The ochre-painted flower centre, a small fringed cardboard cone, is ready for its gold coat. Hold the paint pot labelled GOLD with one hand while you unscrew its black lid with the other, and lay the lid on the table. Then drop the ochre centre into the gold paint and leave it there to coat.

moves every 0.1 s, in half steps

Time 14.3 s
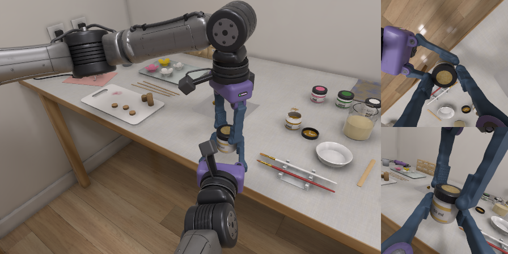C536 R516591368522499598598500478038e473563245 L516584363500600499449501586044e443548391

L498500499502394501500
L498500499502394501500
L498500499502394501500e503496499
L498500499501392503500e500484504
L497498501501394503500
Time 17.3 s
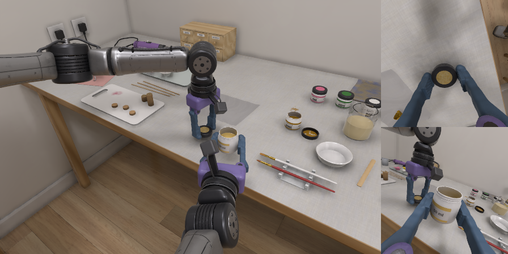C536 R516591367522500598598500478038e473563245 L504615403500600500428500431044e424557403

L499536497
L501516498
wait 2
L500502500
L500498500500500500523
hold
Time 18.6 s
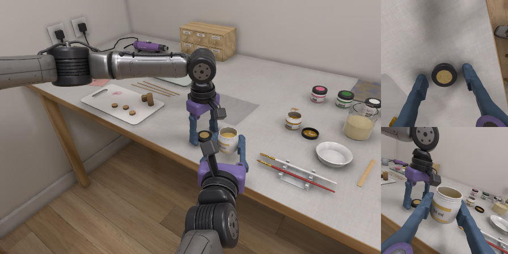C536 R516591367522500598598500478038e473563245 L504617403500600500428500431067e423558402

L503458499491488488500
L501434498486484480500e464476525
L502418497480480474500e452472530
L506410494477476472500e450476526
L508414486478476471500e452478522
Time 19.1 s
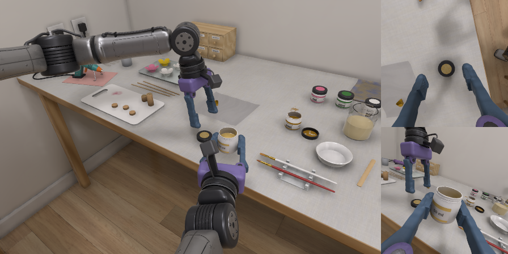C536 R516591367522500598598500478038e473563245 L505599402521597487441502419067e413553408

L511422469479476469500
L514432453479476469500
L521450433482478468500
L525466419485480470500
L524476428493492480500e505548487
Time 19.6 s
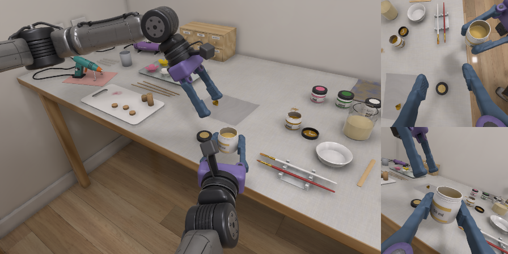C536 R516591367522500598598500478038e473563245 L509582387552583479460502408067e403550412

L516488458497498489500e523598465
L501504491496492495500e515608455
L497504498496492495500e508578463
L502498489499494495500e509550473
L506496483499496495500e514542473
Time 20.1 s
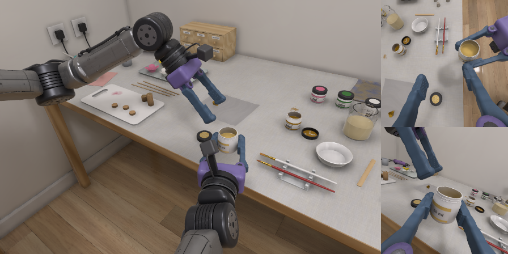C536 R516591367522500598598500478038e473563245 L511581381559578479465502406067e407572403

L506496483499496495500e517544468
L505496484499496495500e517544464
L506496483498496496500e516540465
L506498483498496496500e514534469
L509496470496494491500e521550450
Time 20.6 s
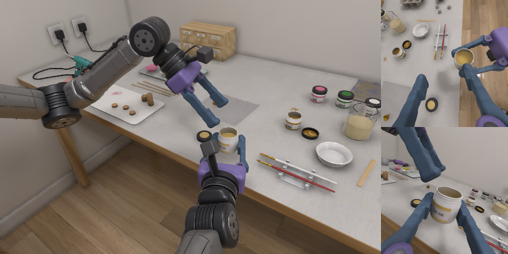C536 R516591367522500598598500478038e473563245 L512580376563575480469501405067e411583394

L518494443494488483500e535582399
L523502430493486480500e537590373
L522522448495488485500e519570386
R500500500 L518540474498494492500e506548413
L513542489e501532436
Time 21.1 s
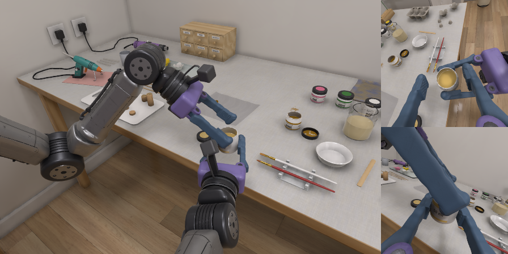C536 R516591367522500598598500478038e473563245 L517584363575564483478500403067e417602366

L509534496500500500460e501518456
L505516499500500500460e501508479
L501504498500500500460
L500500500500500500460
L500498500500500500490
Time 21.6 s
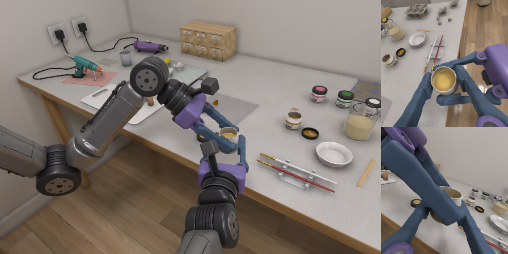C536 R516591367522500598598500478038e473563245 L519588362575564483478500403040e417605360

L500498500500500500490
L500498500500500500490
hold
hold
L500500500
hold
hold
R500500500500500500540
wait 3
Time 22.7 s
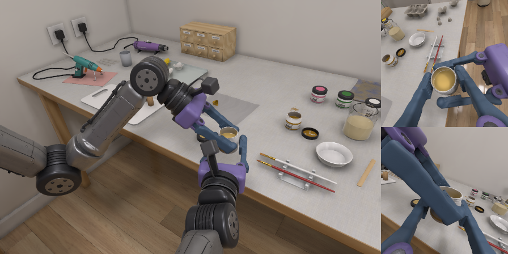C536 R516591367522500598598500478057e473563245 L519588362575564483478500403040e417605360

hold
hold
R499500495 L502498508500498500500
R494502478 L505496526500494500500e513498487
R491502457 L502496548500492500500e519500472
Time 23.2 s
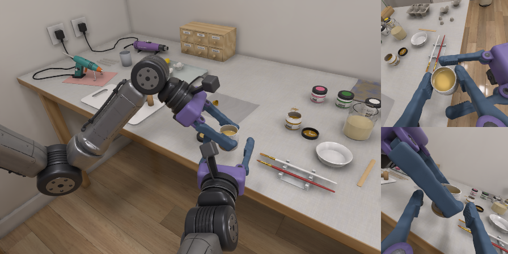C536 R516591365522500598598500478078e475564241 L519588365575564484480500402040e418604359

R488500439 L489502566500488500500e511504474
R483500427 L472510581500484500500e491506495
R481498419 L458516589502482501500e473508514
R480498416 L452520592502480501500e463508522
R482500421 L450520591500480500500e462508521
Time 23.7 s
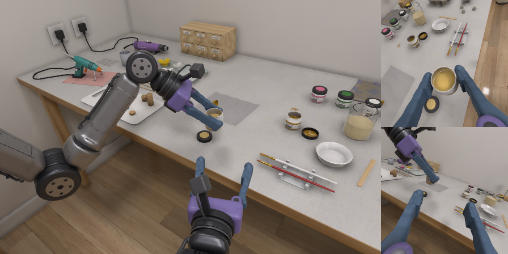C536 R511591345522500597597500478078e478575215 L511591387576564495494500400040e415606359

R483500434 L450520591500482500500e464506521
R487500452 L452520592502482501500e467502520
R492500470 L452520592502482501500e470500519
R496502488 L450520591500482500500e472500520
R499502497 L451526590500482500500e471502518
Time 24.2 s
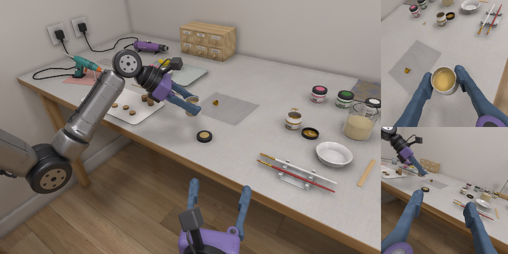C536 R509591333522500597597500478078e476579202 L498597413576564508511500401040e406607365

L454534584500482500500e474502512
L463546569500486500500
L480556537502492501500
L494558510502496501500
L500546500
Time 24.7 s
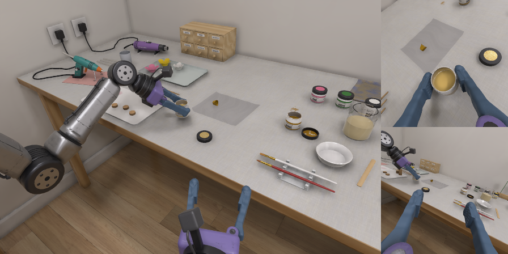C536 R509591333522500598598500478078e476579202 L490610428575564516521500402040e400608364

L500530500
L498514499
hold
L501500498
hold
L500500500500500500527
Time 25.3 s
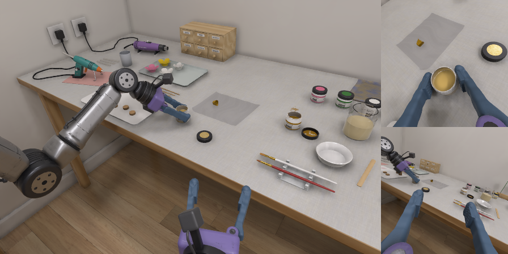C536 R509591333522500598598500478078e476579202 L490614428575564517522500402040e400609363

L500500500
hold
hold
hold
hold
